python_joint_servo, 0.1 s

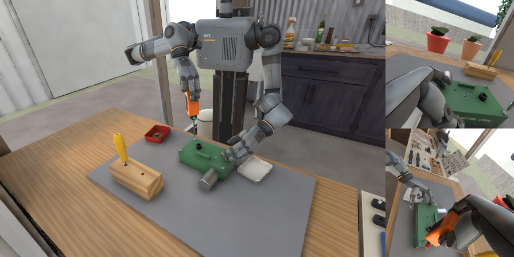R joints 62 47 -51 121 59 -76 39, 526 23 267, 0 0 -100, 74 67 0, 36, tips 20 20 124, 26 73 125, 6 72 125, -14 43 56. L joints -2 12 3 113 52 -63 22, 551 179 85, 9 -79 -61, -100 -10 -2, 79, tips 17 1 124, 28 -95 125, 6 -95 125, -13 -40 66. Torso joints 668. Camera 1143 325 548, -76 -38 -53, -42 91 -4
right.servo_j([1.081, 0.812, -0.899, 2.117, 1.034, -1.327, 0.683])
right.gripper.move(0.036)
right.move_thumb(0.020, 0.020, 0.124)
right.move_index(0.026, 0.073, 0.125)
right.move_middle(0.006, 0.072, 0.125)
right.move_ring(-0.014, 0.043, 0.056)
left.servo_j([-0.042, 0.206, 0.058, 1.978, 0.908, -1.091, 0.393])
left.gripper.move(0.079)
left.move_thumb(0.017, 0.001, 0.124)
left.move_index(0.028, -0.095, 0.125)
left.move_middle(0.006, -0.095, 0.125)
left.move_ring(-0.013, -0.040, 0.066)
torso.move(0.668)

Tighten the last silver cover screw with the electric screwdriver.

right.servo_j([1.111, 0.780, -0.915, 2.048, 0.973, -1.369, 0.793])
right.gripper.move(0.020)
right.move_thumb(0.021, 0.051, 0.114)
right.move_index(0.025, 0.057, 0.121)
right.move_middle(0.005, 0.057, 0.120)
right.move_ring(-0.013, 0.043, 0.056)
left.servo_j([-0.038, 0.208, 0.057, 1.969, 0.906, -1.101, 0.400])
left.move_index(0.028, -0.094, 0.126)
left.move_middle(0.006, -0.093, 0.125)
